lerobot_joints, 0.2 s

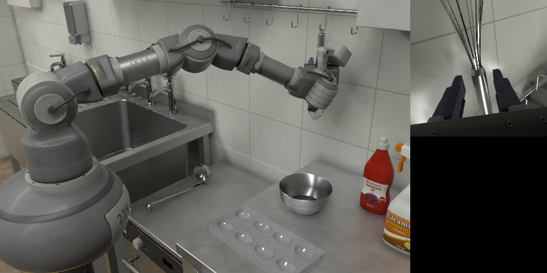R joints -34 75 -37 53 -41 -83 62, 682 439 1267, 14 99 9, -99 14 0, 44. Torso joints 324. Camera 475 -784 1586, -12 90 -42, 99 10 -5
{"j1.pos": -34.3, "j2.pos": 74.9, "j3.pos": -36.8, "j4.pos": 52.6, "j5.pos": -40.5, "j6.pos": -83.4, "j7.pos": 62.0, "grip.pos": 47, "t1.pos": 324.2}

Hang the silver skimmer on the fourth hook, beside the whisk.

{"j1.pos": -34.7, "j2.pos": 72.7, "j3.pos": -37.1, "j4.pos": 59.3, "j5.pos": -41.0, "j6.pos": -87.4, "j7.pos": 59.4, "grip.pos": 47, "t1.pos": 324.2}
